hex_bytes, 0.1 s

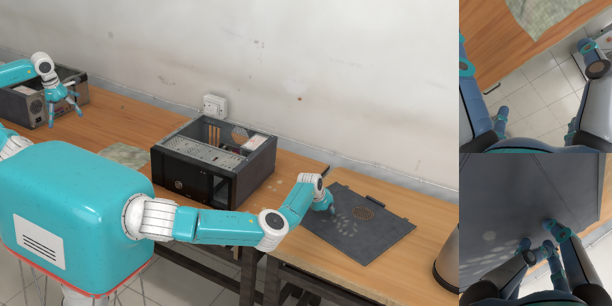R 381 1116 1473, 43 80 43, 56 -61 56, 0, tips 0 21 112, 22 0 130, 0 24 130, -18 0 130. L -588 897 1737, 20 97 16, 92 -13 -37, 124, tips 0 69 123, 96 0 108, 0 -69 123, -90 0 114. Camera 1137, 2 52 85, 100 -3 0

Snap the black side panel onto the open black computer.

7E67897B081981A7D1FFF80080080080080080080080D7F580080080080080080080080080003F800800800800800800800800800800800800
